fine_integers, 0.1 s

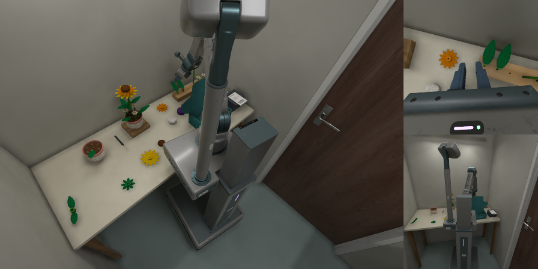R 558 -69 205, 45 28 -85, 52 -86 -1, 18. Base. Camera -379 415 1019, 48 -38 -79, -54 -84 8
55821,-6940,20489,-27730,-7703,-7928,1779,0,0,0

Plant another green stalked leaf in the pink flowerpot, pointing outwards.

56209,-11467,16272,-29077,-5554,-7238,1779,-2,0,1
